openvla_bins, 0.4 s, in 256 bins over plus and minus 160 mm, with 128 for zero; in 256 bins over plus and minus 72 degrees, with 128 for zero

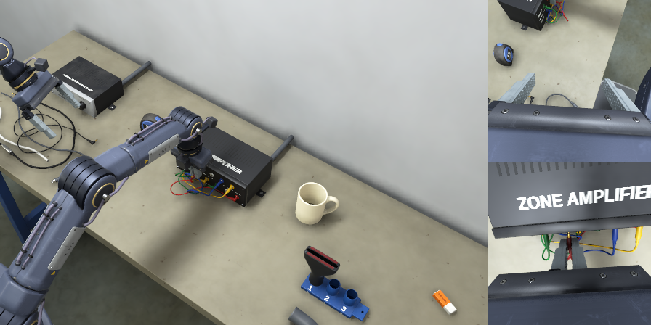R -136 28 1498, 5 56 83, 81 46 -36, 6. L -473 -116 1390, 55 68 49, -32 71 -62, 110. Camera 1233, 3 -65 -76

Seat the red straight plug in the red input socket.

129 126 130 128 128 128 1 128 128 128 128 128 128 255
